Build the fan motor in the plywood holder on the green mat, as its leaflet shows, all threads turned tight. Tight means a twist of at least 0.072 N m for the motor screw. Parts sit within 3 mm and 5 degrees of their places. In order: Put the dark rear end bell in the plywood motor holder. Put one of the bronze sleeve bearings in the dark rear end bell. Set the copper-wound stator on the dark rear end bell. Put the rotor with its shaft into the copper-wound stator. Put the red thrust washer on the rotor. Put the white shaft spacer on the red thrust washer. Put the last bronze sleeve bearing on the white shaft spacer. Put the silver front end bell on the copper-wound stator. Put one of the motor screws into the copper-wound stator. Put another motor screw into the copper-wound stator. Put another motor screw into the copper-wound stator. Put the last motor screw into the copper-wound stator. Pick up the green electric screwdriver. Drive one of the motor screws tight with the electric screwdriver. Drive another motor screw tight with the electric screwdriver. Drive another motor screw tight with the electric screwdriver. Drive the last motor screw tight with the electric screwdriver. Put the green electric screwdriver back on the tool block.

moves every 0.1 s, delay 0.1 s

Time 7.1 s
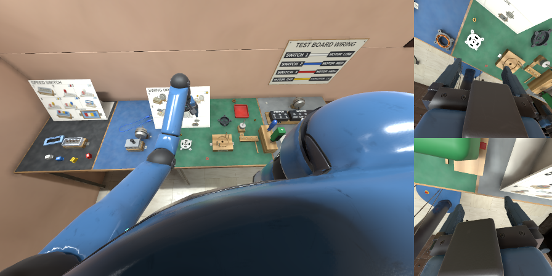C562 R617692324500600500593500538094e558649273 L471654361500600500593500538094e456620286

hold
R493498501 L497501498502500500500
R482497503501499499500 L493504495505501500500
R468495506502499498500 L484510488507503500500
R454492509503498498500 L473516481507505501500
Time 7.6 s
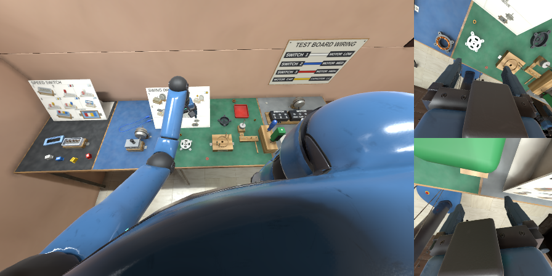C562 R612692325501600501592499539094e555650271 L468655359500600505593498536094e454623283

R447490510 L466521477506506501500
R445490509502498500500 L465522476505506502500
R446491510502498500500 L465523476505506503500
R447492511503498500500 L466523476504506503500
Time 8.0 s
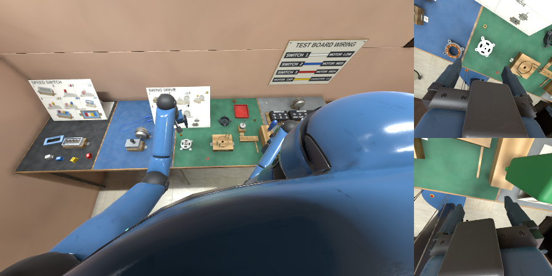C562 R589687330503600504591495541094e546652265 L454664350499599514596497528094e448636270

R446492511504497500500 L468521477504505503500
R446492511504497501500 L470519479504505502500
R446491511503498502500 L476515483502504502500
R446491511502498502500 L484510489
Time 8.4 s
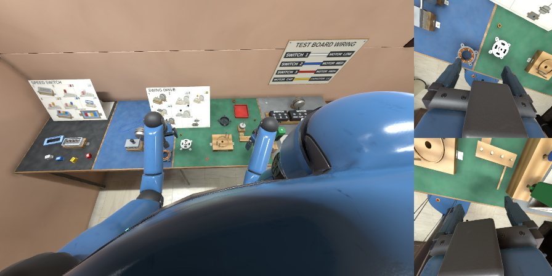C562 R568684334504600509590493544094e541652258 L441673341497598520598499520094e442644254

R445492511501498503500 L492505495500501501500
R445493512500498503500 L498502499
R446497512500497503500
R446502512500497503500
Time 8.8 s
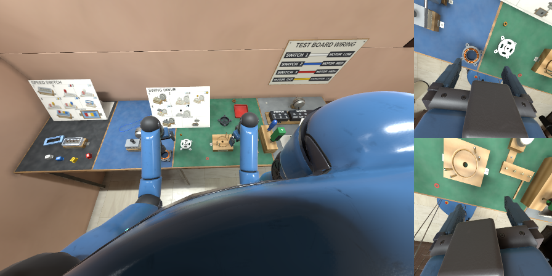C562 R541681340501599511588494547094e542652259 L437676338496598521598500518094e441646251

R446508511499498503500
R447514511499498502500
R449521511498497501500
R452527511497497501500
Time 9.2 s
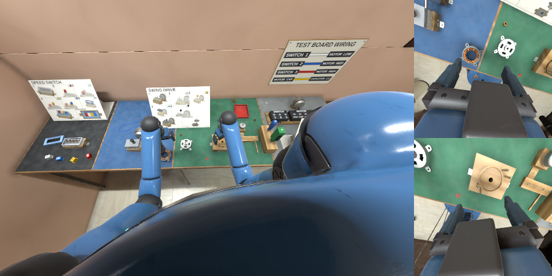C562 R518685345499600509587497550094e540652265 L437676338496598521598500518094e441646251

R456529510496498501500 L500500500
R460529509496498500500
R468524507496498499500
R478516504496499499500
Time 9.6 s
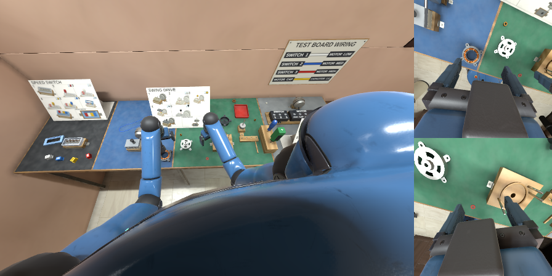C562 R499698349499600503585499553094e535650274 L437676338496598520598500518094e441646251

R488508503
R496503501
R500500500500500500500
hold
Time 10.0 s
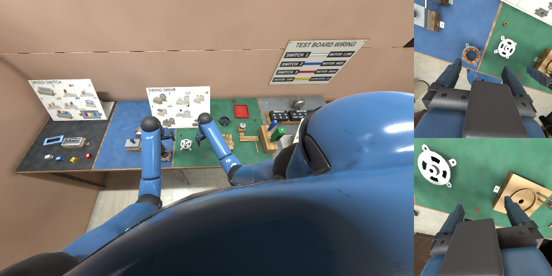C562 R495701350500600500584500554094e532649279 L437676338496598520598500518094e441646251

hold
B500497501
B502490503
B504479506
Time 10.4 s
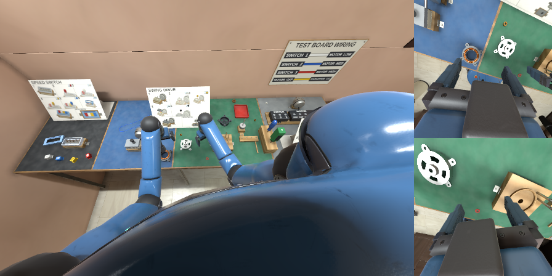C561 R495701350500600500584500554094e532649279 L437676338496598521598500518094e441646251

B505469509
B507460511
B509452513
B510446515
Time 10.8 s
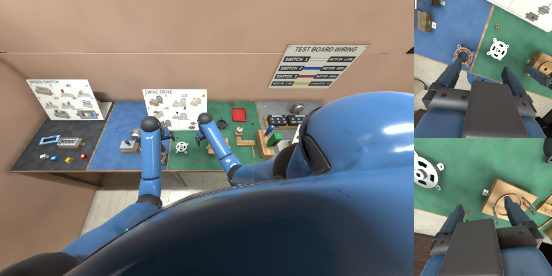C561 R495701350500600500584499554094e530649278 L437676338496598521598500518094e439646250

B510442517
B510440518
B511439518
B511441517
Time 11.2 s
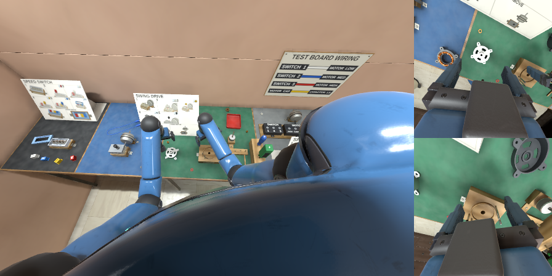C562 R495701350500600500584500554094e529649277 L437676338496598520598500518094e438646249

B510443516
B509448515
B508453514
B507461511
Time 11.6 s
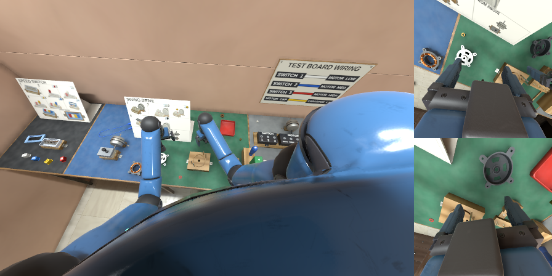C562 R494701349500600500584500554094e529649277 L437676338496598520598500518094e438646249

B505470509
B503481506
B501491503
hold
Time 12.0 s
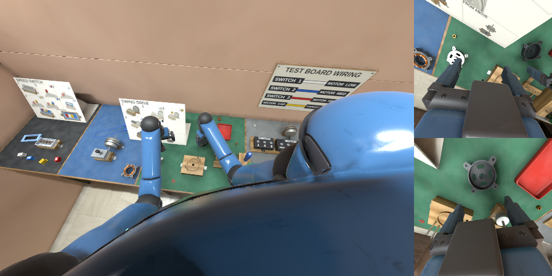C562 R494701349500600500584500554094e530649278 L436676337496598520598501518094e439646250

hold
hold
hold
hold
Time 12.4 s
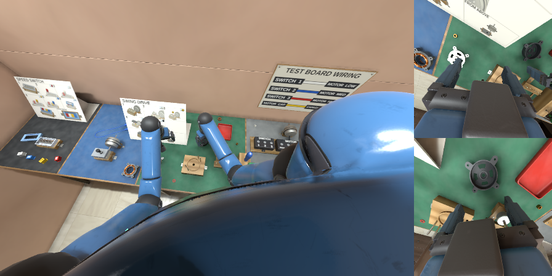C561 R495701350500600500584500554094e532649279 L437676338496598521598500518094e442646251

hold
hold
hold
hold
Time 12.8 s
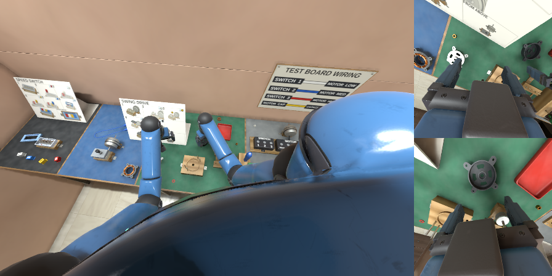C562 R495701350500600500584500554094e531649278 L437676338496598520598500518094e441646250

R497507505
R495516513
R493525520
R491530523
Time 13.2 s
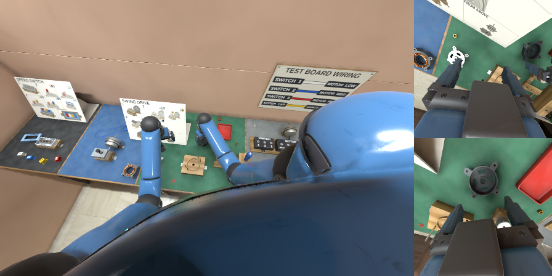C561 R493706354500600500584500554094e530648282 L437675338496598521598500518094e441646251

R492529519
R495524512
R498519505
R500515501
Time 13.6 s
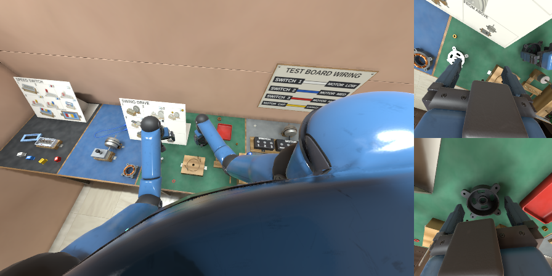C562 R491718360500600500584500554094e526645290 L437676338496598520598500518094e441646250

R500508500
hold
hold
hold
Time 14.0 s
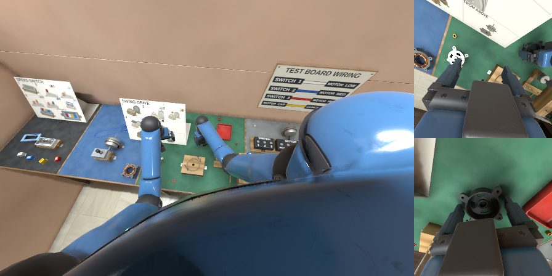C562 R490721361500600500584500554094e525644291 L437676338496598520598500518094e441646251

hold
R500500500500500500460
R500500500500500500460
R500499500500500500460
R501499500500500500460
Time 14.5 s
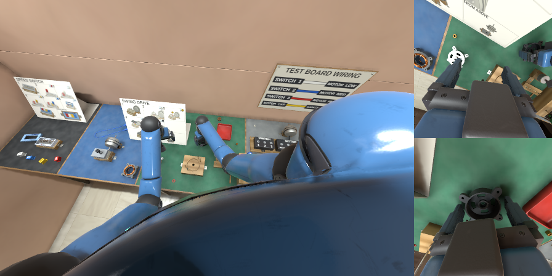C562 R491721361500600500584500554092e526644291 L437676338496598520598500518094e441646251

R500500499500500500460
R500500499500500500490
R500498500500500500490
R500490500500500500490
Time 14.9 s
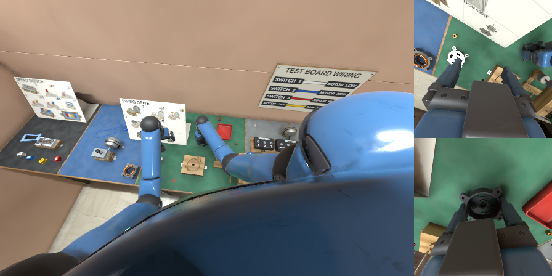C562 R491721361500600500584500554075e526644291 L437676338496598520598500518094e441646251

R500479499
R499471495500502500500
R497467490500505500500
R494466481500509500500
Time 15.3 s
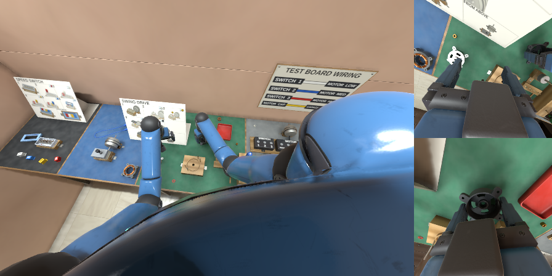C562 R490711359500600501586500552075e527645289 L437676338496598520598500518094e441646250

R491467473499513500500
R490469468499516500500
R490472466499517500500
R489478463499517500500
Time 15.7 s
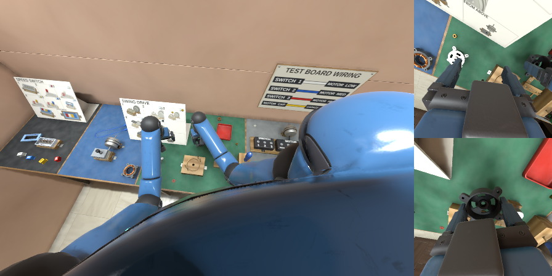C562 R486697348500600501595500533075e528648281 L437676338496598520598500518094e441646251

R488485461500517500500
R487493458500518500500
R486499456499518500500
R486505457499516500500
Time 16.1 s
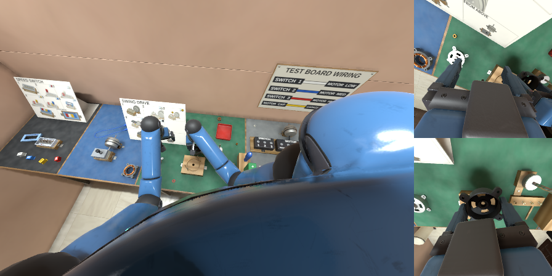C562 R481692330500600501600500506075e531650272 L437676338496598520598500518094e441646251

R488509461499513500500
R491509472499510501500
R494506483500506501500
R497503492500503500500
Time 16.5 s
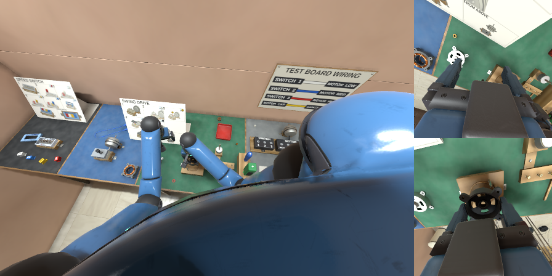C562 R476695316500600500599500488075e535651265 L437676338496598520598500518094e441646251

hold
R500500500
hold
hold
R500508499
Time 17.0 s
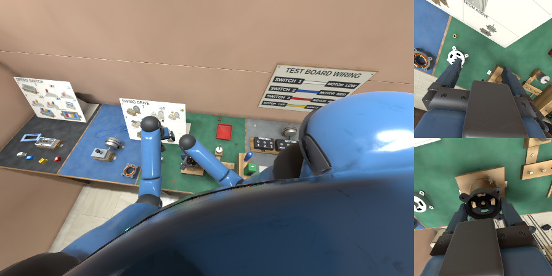C562 R476696314500600500599500486075e536651264 L437676338496598520598500518094e441646251

R499516499
R499516500
R499513500
R500513500
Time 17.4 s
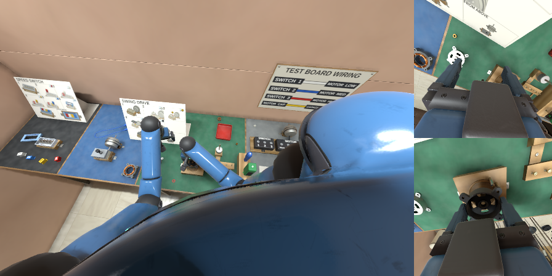C562 R475701314500600500599500487075e536651264 L437676338496598520598500518094e441646251

R500514500
R500517500
R500519500
R500515500
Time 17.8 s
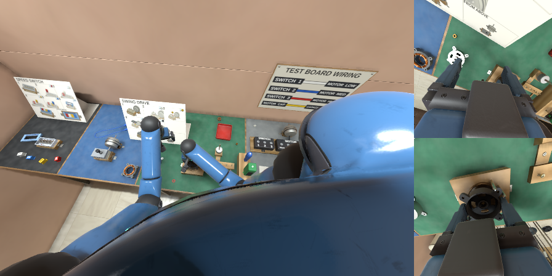C562 R475708314501600500599499487075e536652263 L437676338496598520598500518094e441646251

R500509500
hold
hold
R500501500500501500519
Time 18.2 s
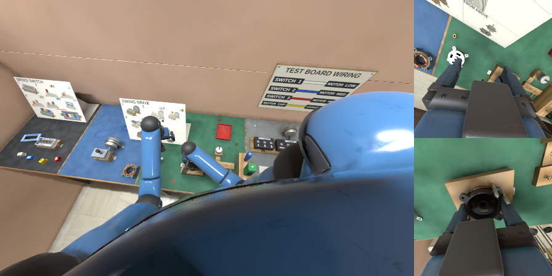C562 R475712314501600500599499487075e537652263 L437676338496598520598500518094e441646251

hold
hold
hold
hold
R500499499
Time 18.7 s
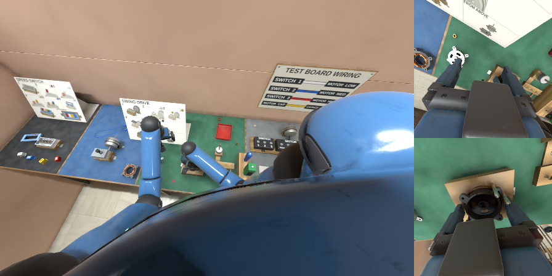C562 R475713314501600500599499486094e537652263 L437676338496598520598500518094e441646251

R500497499
R500489499
R500479500
R500470500
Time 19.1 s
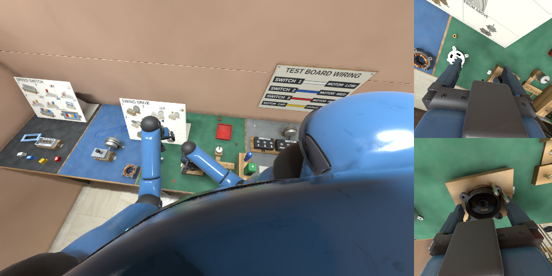C562 R475711314501600500599499486094e537652263 L437676338496598520598500518094e441646251

R500466500
R500471500
R500481500
R500491500
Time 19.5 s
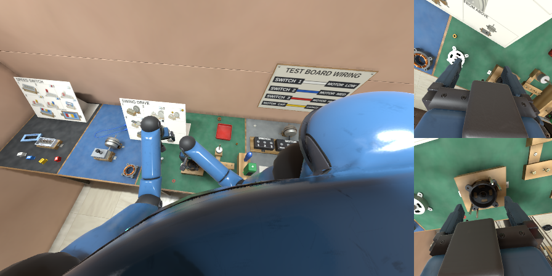C562 R475697314500600500599500486094e536651264 L437676338496598520598500518094e441646251

R500497500
hold
hold
R509498503501499500500 L494506500500500500460
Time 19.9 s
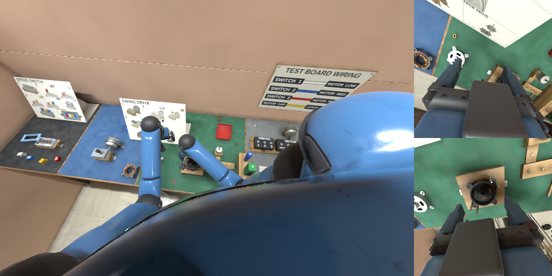C562 R475695314501600500599499486094e536651264 L437676338496598520598500518094e441646251

R521495506 L486513501500501500460
R534493510502499500500 L477521503499501500460
R543491513503498500500 L471527503499501500500
R547490515503498500500 L467530504499501500460
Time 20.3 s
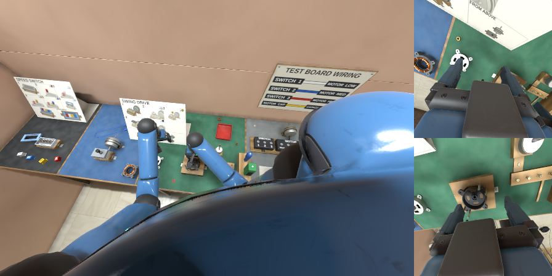C562 R486693318500600503599500487094e540652261 L429683339497598519599500517082e439646250

R548490515503499500500 L466531504499501500460
R549490515504499499500 L465531504500502500470
R549490515504498499500 L466531503500502500500
R549490515503498499500 L469529503
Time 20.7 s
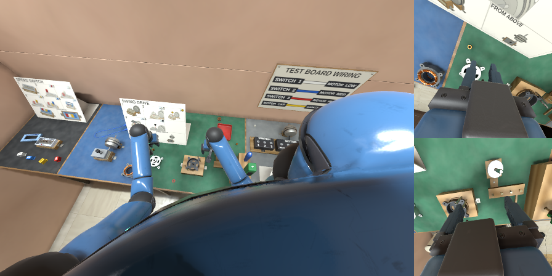C562 R508688324500600507599501490094e545651253 L414697341498598518599500514030e434645252

R549490515503498499500 L473524503500501500500
R549490516504499499500 L480517503
R549490516504499499500 L488511502
R549490515504498498500 L494504501500500501500
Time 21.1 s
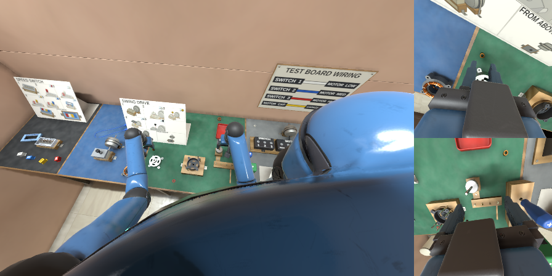C562 R529684331499599512600502492094e544651249 L404707342498598518599499513030e430643255

R549490515504498498500
R549490516503499499500 L500500499
R549490516503499499500 L501500499
R546490515503498498500
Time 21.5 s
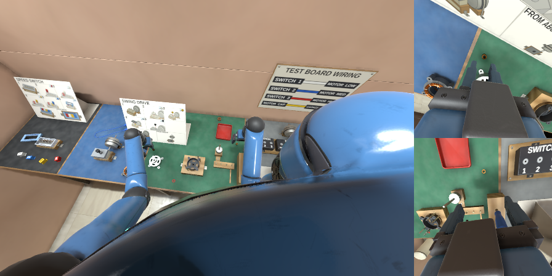C562 R551679337499599517600502495094e541652253 L403707342498598518599500513030e429643256

R540491513503499498500
R530493510502499499500
R519496506
R509498503
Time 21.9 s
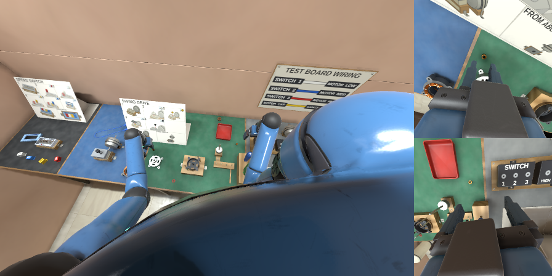C562 R566676342500598520600501497094e542652260 L403707342498598518599500513030e429643256

hold
hold
hold
hold
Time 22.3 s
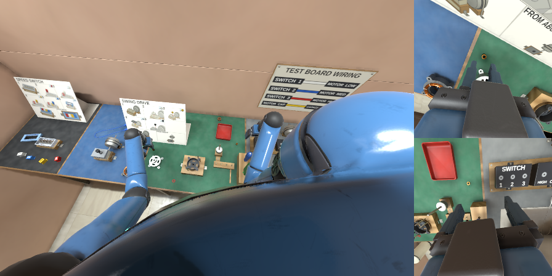C562 R568676342500598520600500497094e543652262 L403707342498598518599500513030e429643256

L500509502
L500518504
L500525505
L500527506
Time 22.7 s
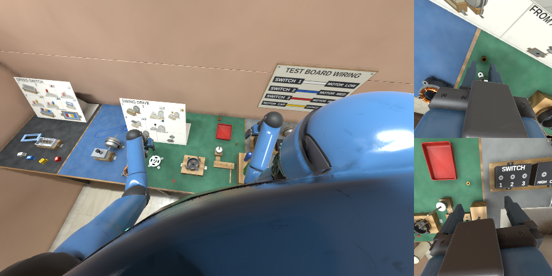C562 R567676342500598521600500497094e543652262 L403713343498598517599500513030e429642257

L500523505
L500514503
L500507501
hold
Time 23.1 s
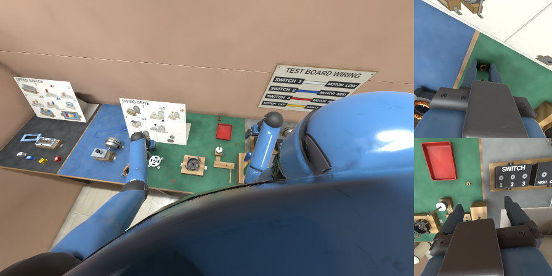C562 R568676342500598520600500497094e543652262 L403722345498598517599500513030e428639262

hold
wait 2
L500499500500500500470
hold
hold
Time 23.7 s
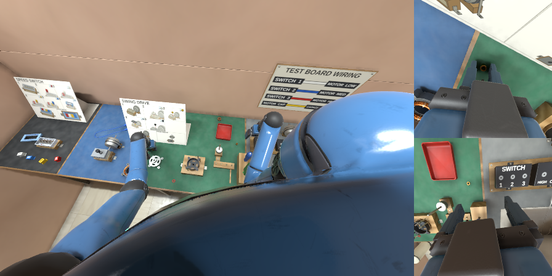C562 R567676342500598520600500497094e543652262 L403722345498598518599500513030e428639262

hold
L500500500
hold
L500498500
